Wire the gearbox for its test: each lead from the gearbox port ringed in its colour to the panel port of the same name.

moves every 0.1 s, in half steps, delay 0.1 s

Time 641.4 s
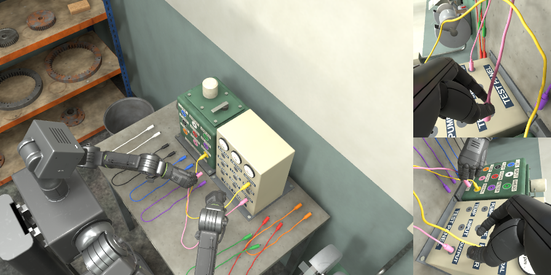C555 R510810399549584523457500590009t513524605i513555605m506537562r492534555l482534549e484809308 L483841446561561550436500577000t513469605i513453606m505463557r492466551l482466546e377834464

L416482607498508503500t501490497r500499498l500500499
L435494609498506503500i502511496m500500498l500499498
L463512606499506502500r500499498
L493528596m500499498
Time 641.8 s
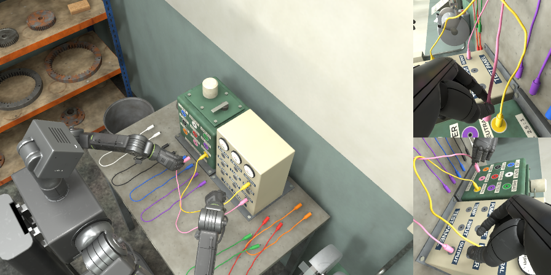C555 R510810399549584523457500590009t513524605i513555605m506537562r492534555l482534549e484809308 L471839463562563547440500580000t512469605i514453606m505463555r492465549l482465544e362824478

L514536582
L522534566
L517526546
L509514527
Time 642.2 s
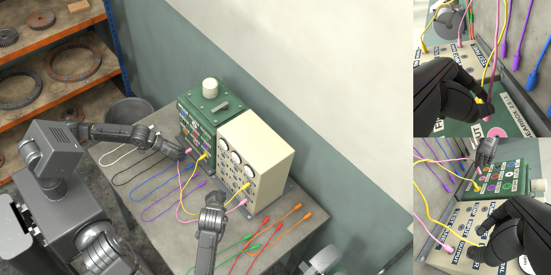C555 R510810399549584523457500590009t513524605i513555605m506537562r492534555l482534549e484809308 L473844476563563546441500581000t512469605i514454606m505462554r492464548l482465544e359818484

hold
hold
hold
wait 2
L500502510
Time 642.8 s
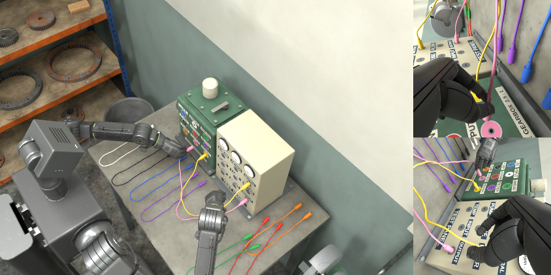C555 R510810399549584523457500590009t513524605i513555605m506537562r492534555l482534549e484809308 L474846479562563546441500581000t512469605i514454606m505462554r492464548l482465544e360817485

L500504520
L500504523
L498504519
L499500512
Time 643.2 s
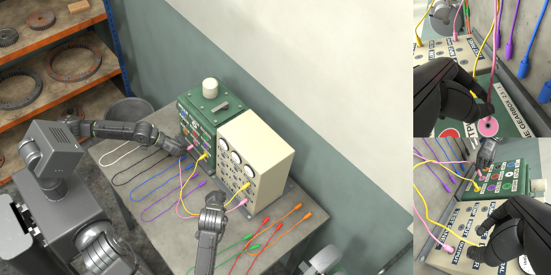C555 R510810399549584523457500590009t513524605i513555605m506537562r492534555l482534549e484809308 L474847482562563546441500581000t512469605i514454606m505462554r492464548l482465544e360816486

L501500506
L502498504
L503498502
L505498504
